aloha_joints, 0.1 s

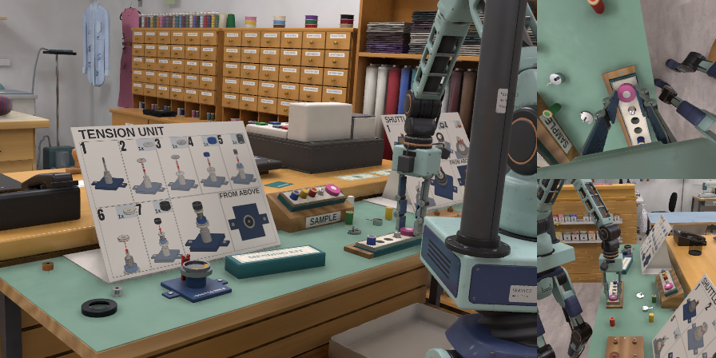R joints -17 34 -8 110 7 36 52, 484 86 46, 0 0 -100, -74 -67 -1, 37. Torso joints 381. Base. Camera -927 457 410, 98 -2 -19, -1 -100 5
[-0.294, 0.585, -0.133, 1.928, 0.130, 0.632, 0.915, 0.26, 0.381, 0.000, 0.000, 0.000]

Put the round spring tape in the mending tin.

[-0.294, 0.585, -0.133, 1.928, 0.130, 0.632, 0.915, 0.36, 0.381, 0.000, 0.000, 0.000]
